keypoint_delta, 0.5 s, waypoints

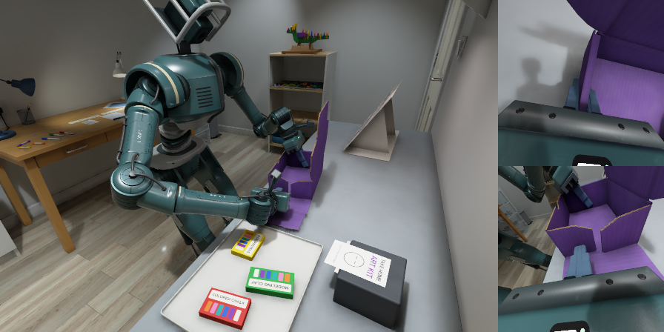R 82 466 716, 36 31 88, 93 0 -37, 0. L 207 464 910, 47 86 -19, -40 1 -92, 9. Base. Camera 1278, -2 46 89, 100 3 0

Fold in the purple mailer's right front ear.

R522500557453500510464500516 L500500501502499507496500490 B500500500
